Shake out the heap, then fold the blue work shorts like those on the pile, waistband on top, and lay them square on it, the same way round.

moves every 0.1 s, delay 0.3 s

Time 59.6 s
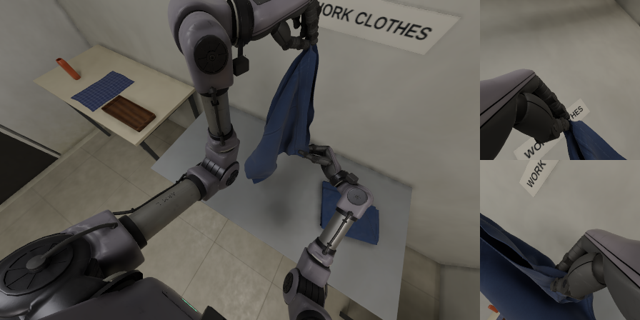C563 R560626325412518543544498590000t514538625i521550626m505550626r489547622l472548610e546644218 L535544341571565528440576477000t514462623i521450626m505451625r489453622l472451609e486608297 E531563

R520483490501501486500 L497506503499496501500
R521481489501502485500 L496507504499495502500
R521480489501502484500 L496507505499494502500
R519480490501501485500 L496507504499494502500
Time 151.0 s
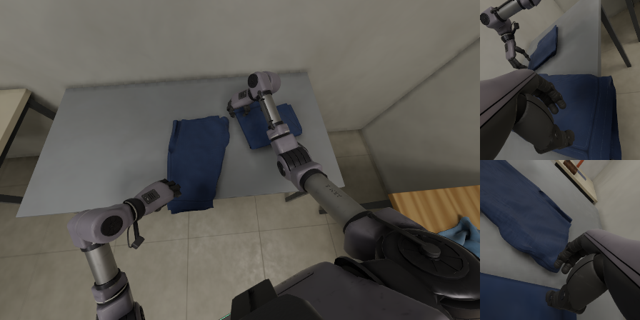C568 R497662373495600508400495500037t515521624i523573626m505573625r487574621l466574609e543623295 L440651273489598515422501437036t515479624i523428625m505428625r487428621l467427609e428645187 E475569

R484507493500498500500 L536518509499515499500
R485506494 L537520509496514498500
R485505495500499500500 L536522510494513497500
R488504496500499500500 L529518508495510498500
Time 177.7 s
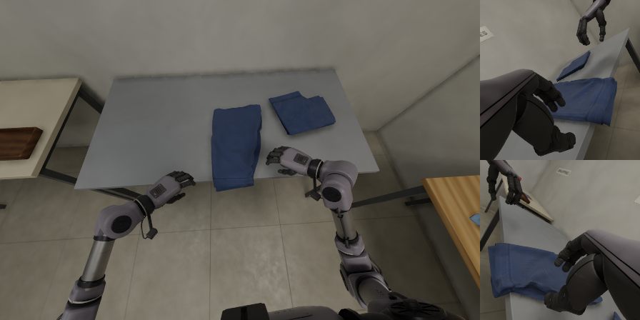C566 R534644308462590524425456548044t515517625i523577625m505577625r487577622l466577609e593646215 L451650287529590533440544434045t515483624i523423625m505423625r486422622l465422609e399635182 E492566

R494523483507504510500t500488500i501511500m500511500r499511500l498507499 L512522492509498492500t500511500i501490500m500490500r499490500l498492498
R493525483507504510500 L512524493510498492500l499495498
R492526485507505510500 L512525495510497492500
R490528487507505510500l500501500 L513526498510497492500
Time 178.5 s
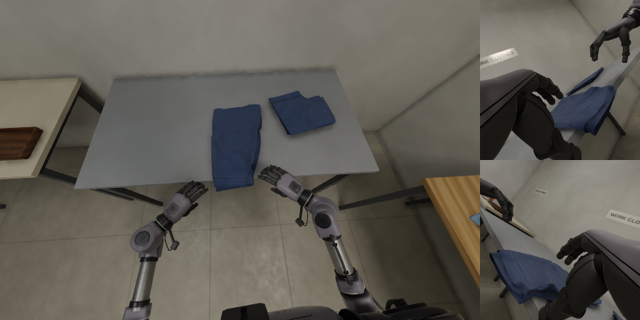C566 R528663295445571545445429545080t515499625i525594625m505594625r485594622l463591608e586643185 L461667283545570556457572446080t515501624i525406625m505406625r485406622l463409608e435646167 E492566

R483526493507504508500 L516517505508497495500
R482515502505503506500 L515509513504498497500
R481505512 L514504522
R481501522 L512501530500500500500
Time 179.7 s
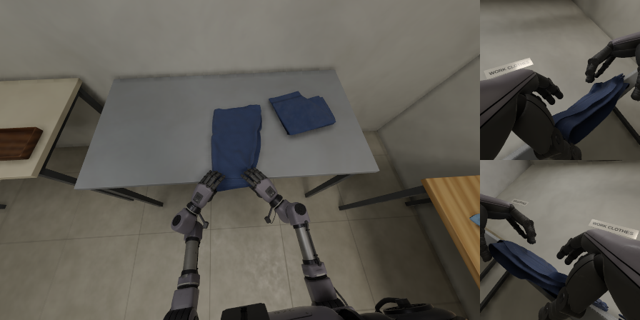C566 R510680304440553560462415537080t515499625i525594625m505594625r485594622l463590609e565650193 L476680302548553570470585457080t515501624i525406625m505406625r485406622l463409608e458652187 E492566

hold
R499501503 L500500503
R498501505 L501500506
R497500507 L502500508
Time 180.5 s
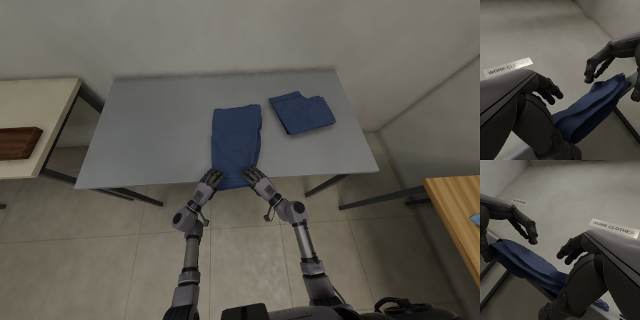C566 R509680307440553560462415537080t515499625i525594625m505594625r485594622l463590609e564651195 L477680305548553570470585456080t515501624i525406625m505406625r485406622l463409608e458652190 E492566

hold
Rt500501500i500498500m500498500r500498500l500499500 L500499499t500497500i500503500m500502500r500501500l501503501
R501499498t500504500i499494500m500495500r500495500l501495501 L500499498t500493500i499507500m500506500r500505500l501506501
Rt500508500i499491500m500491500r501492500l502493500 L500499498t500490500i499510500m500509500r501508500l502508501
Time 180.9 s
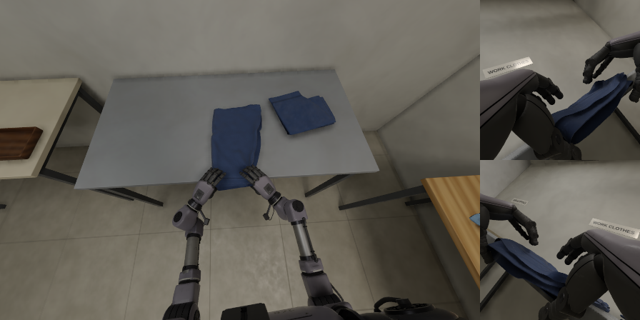C566 R509680307440553560462415538080t515499625i525594625m505594625r485594622l463590609e564651196 L477680305548553570470585456080t515501624i525406625m505406625r485406622l463409608e458652190 E492566

R501499498t500510500i499490500m500490500r501490500l502493499 L499499498t500489500i499511500m500511500r501510500l502508500
R501498498t500511500i499489500m500489500r501489500l501494499 L499499498t500489500i499511500m500511500r501511500l501506499
Rt500510500i499489500m500489500r501489500l500499499 L499499498t500489500i499505500m500511500r501511500
Rt500510500i500495500m500495500r500495500l501497500 L500499499t500496500i500505500m500504500r500505500l500499499
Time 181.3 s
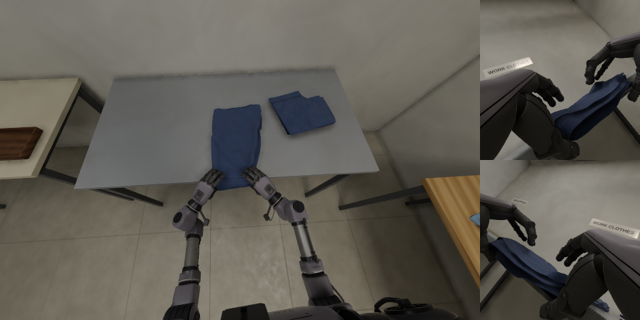C566 R509679307440553560462415538064t515506625i524585625m505586625r486587622l465581610e564651195 L477680304548553570470585456062t515492624i524416625m505415625r486413622l465419611e458652189 E492566

R500500500t500503500i500496500m500495500r500495500l501497500 Lt500497500i500504500m500504500r500505500l500501499
Rt500503500m500498500 Lt500501500i500501500m500499500r500503500l501502500
Rm500499500r500496500l501497500 Lt500493499i500503500m500502500r501506500l501506500
Rt501510498i500494499m500497499r501494500l501494500 Lt500499500i500501500r500501500l500501500
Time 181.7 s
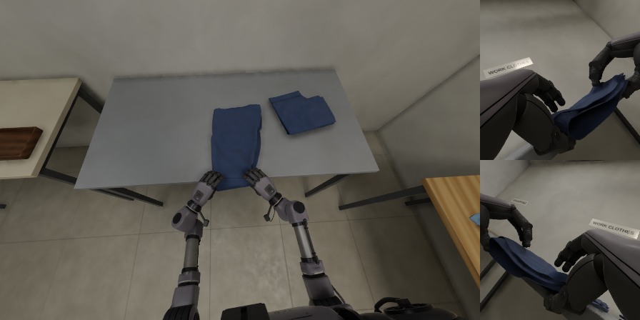C566 R509679306440553560462415538044t515517625i523576625m505576625r487577622l466577609e564651194 L477679304548553570470585456045t515484624i523424625m505424625r486422622l466422610e458652188 E492566

Rt500502500i500499500m500499500r500500499l500499500 Lt500498500m500501500r500501500l500501500
Ri500501500m500500501r500502500l500502500 Lt500491499i500505500m500503500r500503500l501503500
Rm500501501r500503500 Lt501483497i499509499m500504499r500505500
Rt500503500i500497500m500497500r500496500l501496500 Lt502475493i499514497m500507498l501504500
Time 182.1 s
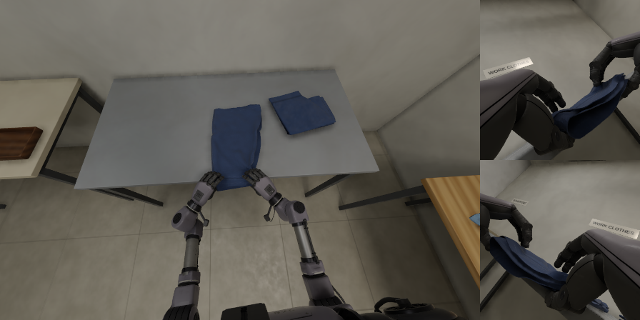C566 R509679306440553560462415538035t516522624i523572625m505573625r487572622l467572609e565651194 L477679304548553570470585456041t515481624i523426625m505425625r487426622l466426609e458652188 E492566

R500499499t500506500m500494499l501496500 L500499499t503472491i499516496m500510498r500505500l501504500
Ri500495500l501495500 L499499498t502479492i499513496m500509498r500505500l501505500
R501499498t500505500i500496500m500495500r500496500l501495500 L499499498t501487495i499510497m500508499r501506500l501506500
R501499497t500505500i500496500m500496500r500496500l501495500 L499499498t501488495i499512497m500507499r501506500l501506500
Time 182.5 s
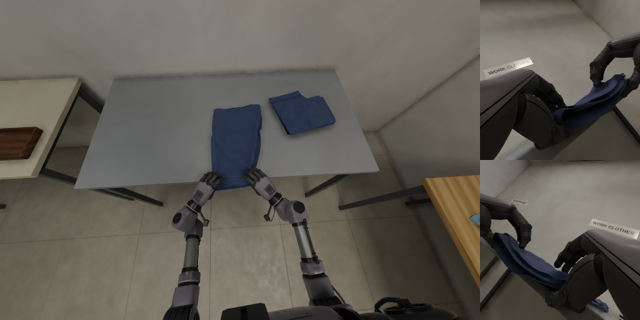C566 R509679306440553560462415537034t515522625i523571625m505572625r487571621l467571609e565651194 L477679304548553570470585456007t517458619i522439623m505432623r487431622l467430610e458652188 E492566

R501499498i500496500m500496500r500496500l501495500 L500499497t501487494m500507499
R501499498t500505500i500496500m500495500r500496500l501495500 L500499497t501486494i499514496m500507499r500504499l501504500
R500499498t500505500i500496500m500495500r500496500l501495500 L499499498t501484493i499515495m500507498r500504499l501504500
R500499499i500496500m500495500r500496500l501495500 Lm500508498r500504500
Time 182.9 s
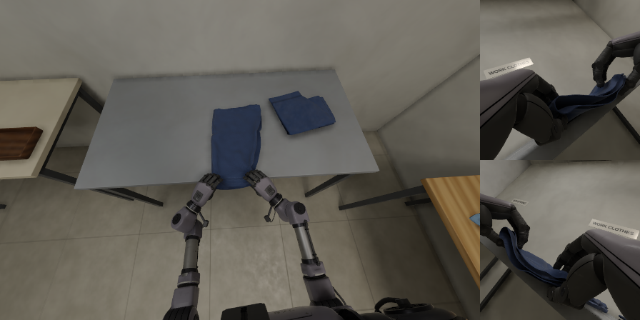C566 R510679305440553560462415538023t515528625i522567625m505566625r487567621l468566609e565650193 L476679303548553570470585456002t517456619i522439624m505438623r488438622l469437610e458652187 E492566

Rt500505500i500495500m500495500r500496500l501494500 Lt502482492i499516494r500504500l501503500
Rt500505500i500495500m500495500r500496500l501494500 Li499517494m500508497
Rt500505500i500495500m500495500r500496500l501494500 Lt502481491m500509497r500503499l500502500
Rt499506500i500495500m500495500r500495500l501494500 Li499518494
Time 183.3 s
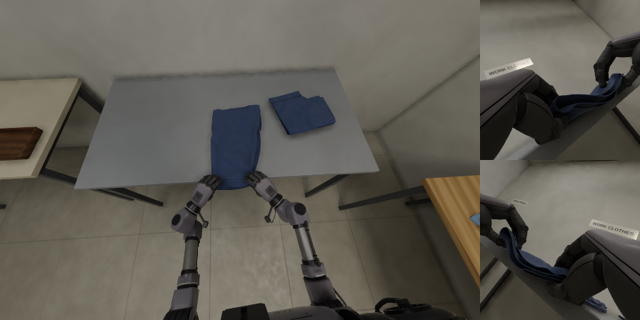C566 R510678305440553560462415538013t515533625i522562625m505560625r488562621l469560610e565650193 L476678303548553570470585456001t517455620i522439625m505439625r488441622l470441610e458652187 E492566

Rt499506500i500495500m500495500r500495500l501494500 Lr500503500l500502500
Rt500507500i499494500m500494500r500495500l501494500 Lt502480490i498519493m500509496r500503500
Rt500508499i499493499m500493499r500495500 Lm500510496r500503500
Rt500504499i499492499m500492499r500495500 Lt502479490r500503499l500501500
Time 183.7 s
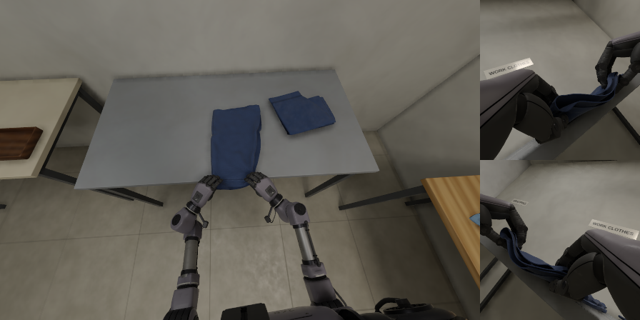C566 R510678305440553560462415538005t515537625i521557626m505556626r488557622l471552610e565650193 L476678303548553570470585456001t517456620i522439625m505440625r488443622l470443610e458652187 E492566

Ri499491498m500496498r500494500 Li498519492
Rt501518495i499491497m500493497r501494500 Lr500503499l500501500
Rt503533488i499486494m500491495 Lt502478489i498520492m500510496
R500499500t505544480i498481490m500487493 L500498500499500500500
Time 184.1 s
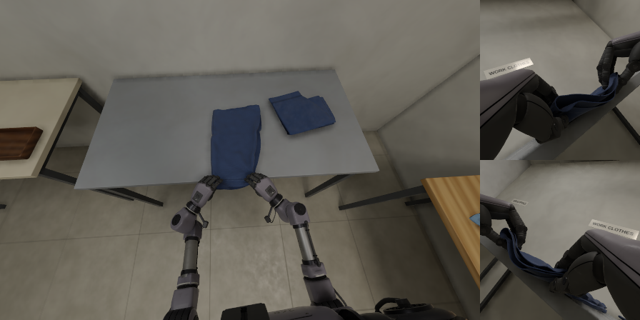C566 R510678305440553560462415537004t515534627i521554627m505553628r489552622l472548610e565650193 L476678303548553570470585456001t517456621i522439626m505441625r488444622l470445610e458652187 E492566

R500493501498500500500t505543479i498478490 L499492501498500500500l500501500
R500487503495500500500i498478490 L499486504496500500500
R499480508493500499500r500498499 L498481508494500499500i498521492m500510495
R499476513492500498500 L497477513492500499500
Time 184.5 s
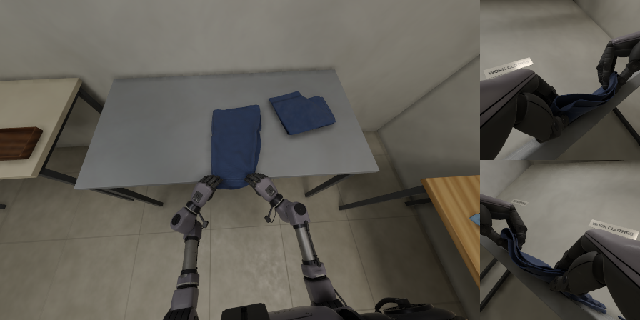C566 R510677305440554559462416538001t515539626i521555627m505555628r489549623l472548610e564650192 L476677303548554569470584455001t517456621i522439626m505441626r489445622l470445610e457652187 E492566

R499474519491501499500 L496474519491500499500
R498474524491501499500 L495473523491500499500m500511495r500502500l500501500
R498475528491500498500 L495475526491500498500t502477488
R497476529491500498500 L496476527491500498500
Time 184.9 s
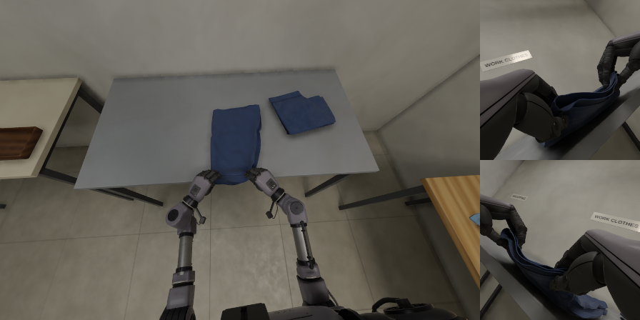C566 R510668310440561552461421548001t515539626i521555627m505555628r489548622l472548610e556651195 L475668308549561562471579446001t517456621i522439626m505441626r489446622l471446610e454652190 E492566

R498477528490501499500 L496477527491500499500r500502499
R498477528491501499500 L496477527491500499500
R497478527492500498500 L496477526492500499500
R497478527493500498500 L497477526492500499500
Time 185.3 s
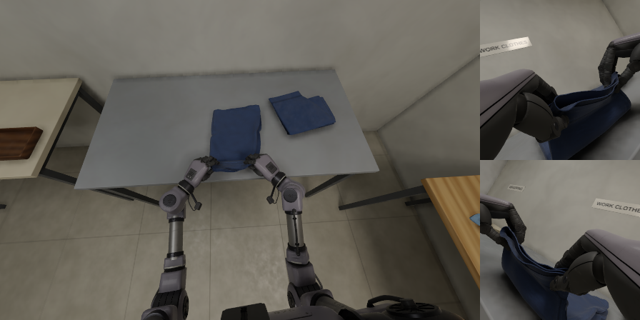C566 R509658321442569543460430559001t514539626i521555627m505555628r489548622l472548610e548652208 L474658319550568553472571435001t517456621i522440626m505442626r489447622l471447610e446653201 E492566

R497478527493500499500 L497477526493500499500
R497479526493500499500 L496478526493500499500
R498480525494501499500 L496480525494500499500
R498482523495501499500 L497482522495500499500
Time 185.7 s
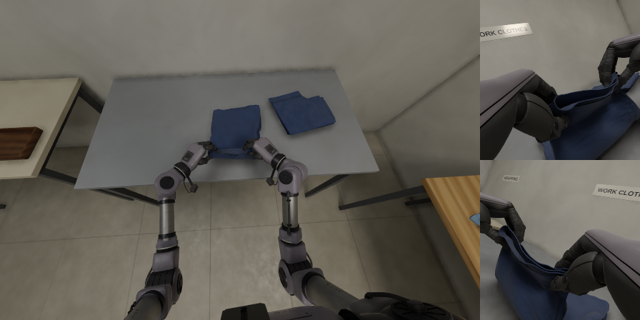C566 R507648333443574534459438566001t514538626i521555627m505555628r489548622l472548610e544651224 L472648330551573545473563427001t517456621i522440626m505442625r489447622l471447610e441651216 E492566

R498486518496500499500 L498486517495500500500
R499491512497500499500 L498491512497500500500
L499496505t502476488
hold
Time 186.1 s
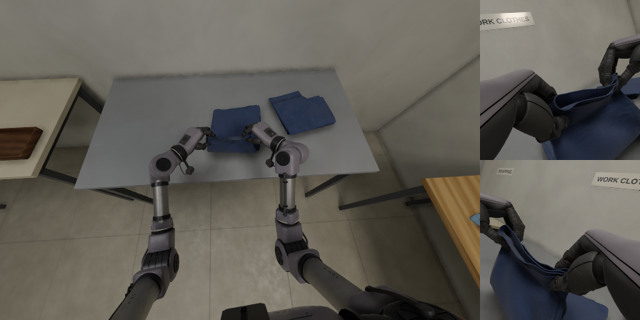C566 R506641342444578528458444571001t514538626i521555627m505555628r489548622l472548610e542648238 L471641339552576539474557422001t517456621i522440626m505442625r489447622l471447610e438647229 E492566

L500499499500500500500
Li498522492
Li498522491r500502500
L499500500m500511495l500501500
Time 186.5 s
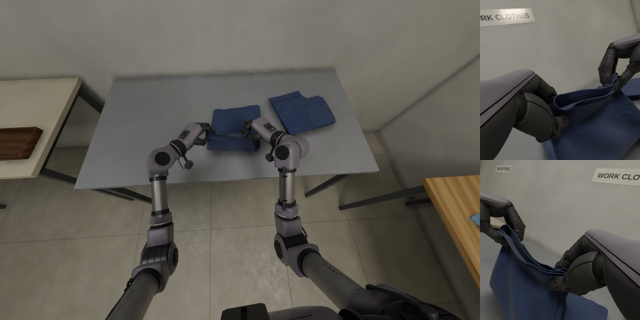C566 R506640344444578527458445572001t514538626i521555627m505555628r489548622l472548610e542647240 L471640341552576538474556422000t517456621i522439626m505442626r489447622l471447610e438646231 E492566

Lt502475487
hold
hold
R500501501 L500501500
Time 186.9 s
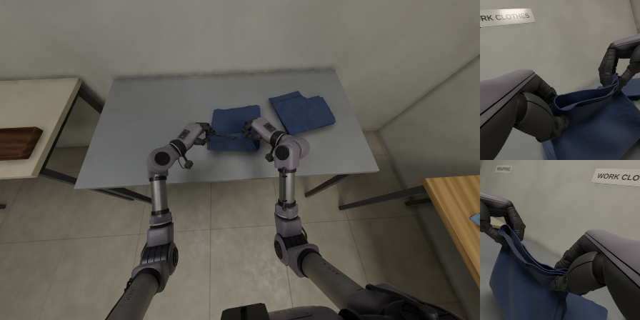C566 R506640344444578528458445572001t514538626i521555627m505555628r489548622l472548610e542647240 L471640341552576538474557422000t517456622i522440626m505442626r489448622l471448610e438646231 E492566

R500507500e501507501 L500507500e499507501
R501515500e501516501 L500515500e499516501
R501521500e501521501 L500520499e499521501
R500519500e500521501 L499519500e499521501
R500514500e500516501 L499515500e499516501
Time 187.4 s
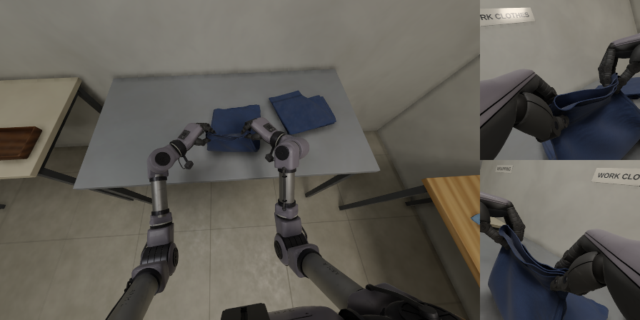C566 R506640344444578528458445572001t514538626i521555627m505555628r489548622l472548610e542647240 L471640341552576538474556422000t517456622i522440626m505442626r489448622l471448610e438646231 E492566

R500507500
hold
hold
hold
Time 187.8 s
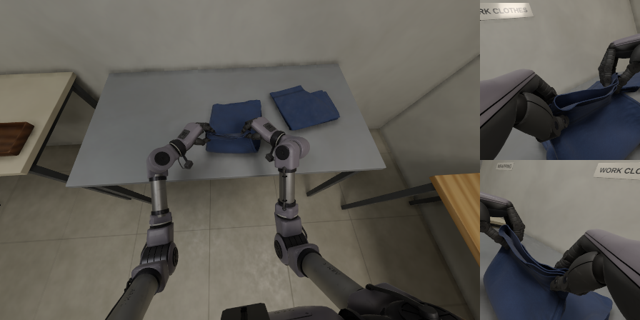C566 R506640344444578528458445572001t514538626i521555627m505555628r489548622l472548610e542647240 L471640341552576538474557422000t517456622i522440626m505442626r489448622l471448610e438646231 E492566

hold
B501500500
B508499500
B522499499
B537500498
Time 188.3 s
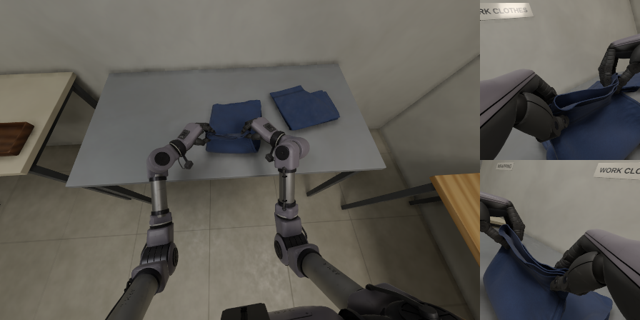C566 R506640344444578528458445572001t514538626i521555627m505555628r489548622l472548610e542647240 L471640341552576538474557422000t517456622i522440626m505442626r489448622l471448610e438646231 E492566

B549500497
B555499496
L500500501 B557499496
B554499497
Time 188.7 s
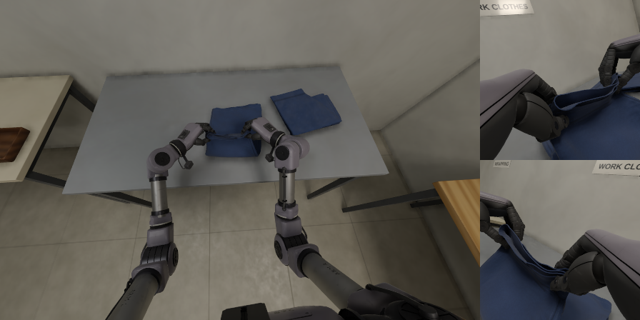C566 R506640344444578528458445572001t514538626i521555627m505555628r489548622l472548610e542647240 L471640341552576538474557422000t517456622i522440626m505442626r489448622l471448610e438646231 E492566

B548499498
B536500498
B519500498
hold
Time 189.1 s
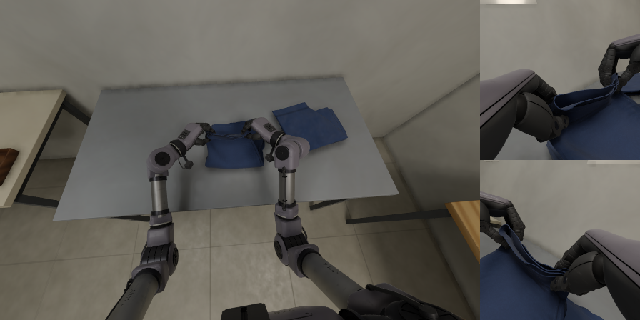C566 R506640344444578528458445572001t514538626i521555627m505555628r489548622l472548610e542647239 L471640341552576538474557422000t517456622i522440626m505442626r489448622l471448610e438646230 E492566

hold
hold
hold
hold
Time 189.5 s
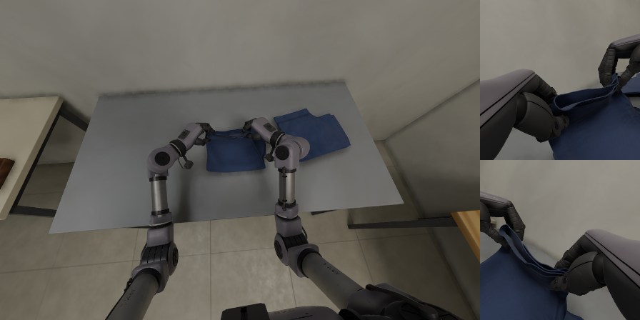C566 R506640343444578527458445572001t514538626i521555627m505555628r489548622l472548610e542647240 L471640340552576538474556421000t517456622i522440626m505442626r489448622l471448610e438646231 E492566

hold
hold
hold
hold
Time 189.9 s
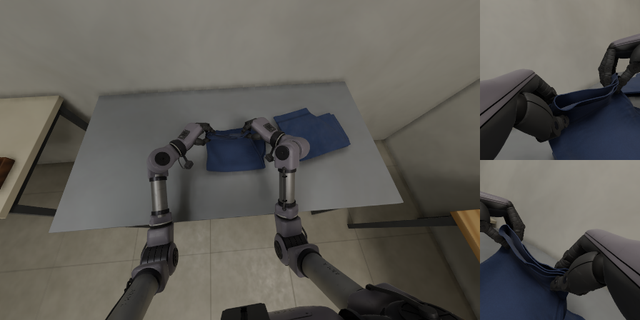C566 R506640344444578528458445572001t514538626i521555627m505555628r489548622l472548610e542647240 L471640341552576538474557422000t517456622i522440626m505442626r489448622l471448610e438646231 E492566

R499502504 L499502504
R497504508499500500500 L497505507499500500500
R495507514498499500500 L495507512498500500500
R494509517498499500500 L493509516498499500500
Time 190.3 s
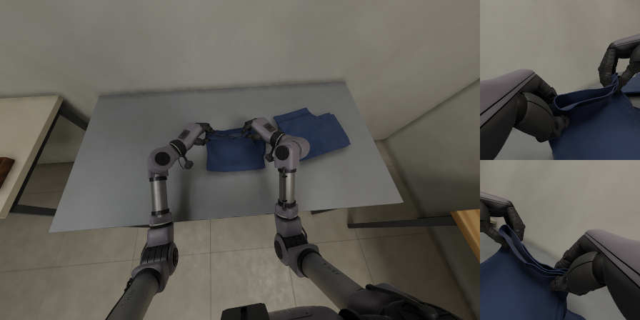C566 R506640344444578528458445572001t514538626i521555627m505555628r489548622l472548610e542647240 L471641341552576538474556422000t517456622i522440626m505442626r489448622l471448610e438646231 E492566

R494510520498500499500 L493511519498499499500
R495511520498500499500 L493512519498499500500
R495512521498499499500 L494512519497499500500
R496512521498499500500 L495512519
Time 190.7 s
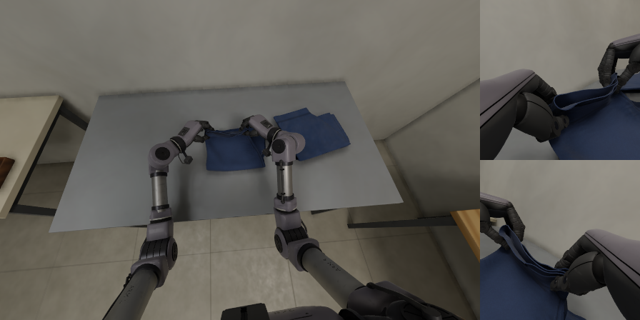C566 R503644351444579525458447573001t514538626i521555627m505555628r489548622l472548610e542645246 L469645348553577536475554420000t517456622i522440626m505442626r489448622l471448610e437644236 E492566

R497512521497500500500 L495512520498500500500
R497513521497500499500 L496512520497500500500
R497513521497500499500 L496512520497499500500
R497513521498501499500 L497513521497499500500
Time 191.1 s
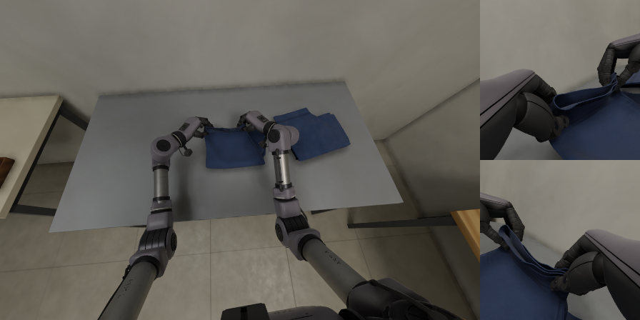C566 R501650360444580521456450575001t514538626i521555627m505555628r489548622l472548610e543641254 L466650356553578533476551418000t517456622i522440626m505442626r489448622l471448610e437639244 E492566

R498513521498501499500 L497513520497500500500
R498514521497500499500 L497513520497500500500
R498513520497500499500 L497512520497499500500
R498511519497500499500 L497511519497499500500
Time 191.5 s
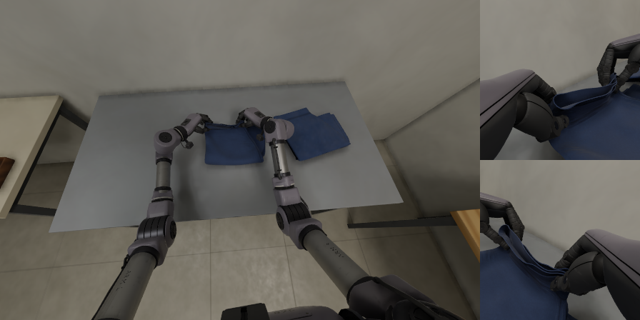C566 R500656369445581517456454577001t514538626i521555627m505555628r489548622l472548610e544636263 L465656365553579529476547415000t517456622i522440626m505442626r489448622l471448610e437633253 E492566

R499509514497500499500 L497509514497500500500
R499506510 L498506509498500500500
R500503505499501500500 L499503505
hold
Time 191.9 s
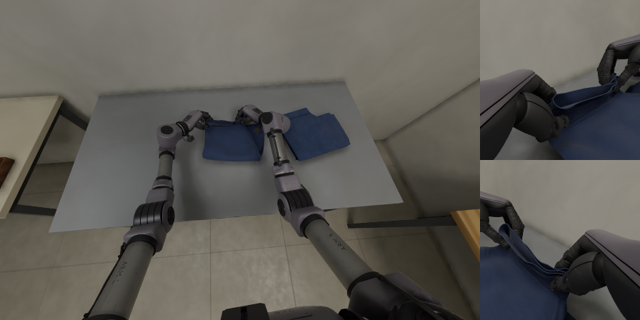C566 R499661377445583513455458579001t514538626i521555627m505555628r489548622l472548610e544629272 L464661372554580525476543413000t517456622i522440626m505442626r489448622l471448610e437624262 E492566

hold
hold
hold
R500501500t505535484i499483492m500489494r500502500l499503500 L500500500t501480490i499518493m500508496r500499500l499498500
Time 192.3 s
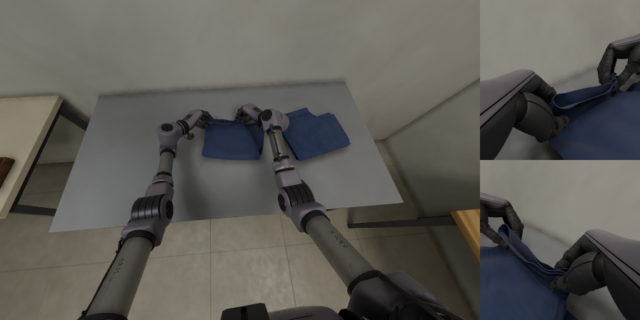C566 R499662378445583513456459580001t514538626i521555627m505555628r489548622l472548610e544628273 L464662373554580525477543413000t517456622i522440626m505442626r489448622l471448610e437622264 E492566

R500502500501500500500t503513494i500500498m500503497r499511501l498511501 L500501499501500500500t499498498i500504497m500497498r499489500l498489501
R500503500502500500500t501487499i501515500m500510497r498521500l495525501 L500502499t498518502i501490499m500487499r499484500l496480500
Rt501479499i502517499m500515498r498522499l495523500 L500502500502500500500t498524502i501486499m500487499r498481499l496483500
R500502500502500500500t501476499i502518499m500516499r499516499l497515499 L500502501t498526503i501485500m500486501l498490499
Rt500486499i501510499r499509499 L500502500501500500500t499514501i501492500m500493501r499492499l499494499
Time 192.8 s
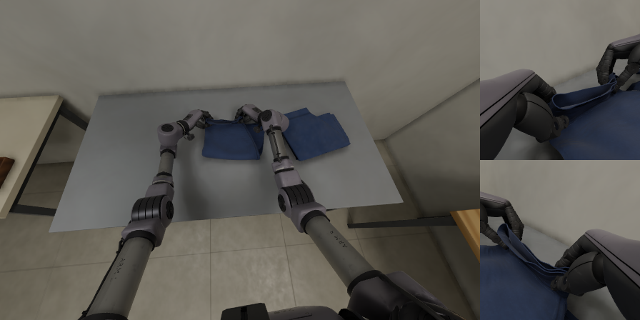C566 R499662378445582514456457579005t515540625i522559626m505559626r488558623l469559611e544628273 L464662373554580526477544413006t517459622i522438625m505438624r488439622l469438610e437623263 E492566

Rt500496500i500503500m500505500l500502499 Lt500504500i500498500
Rr500501500 Lt500499500
Li500501500
hold
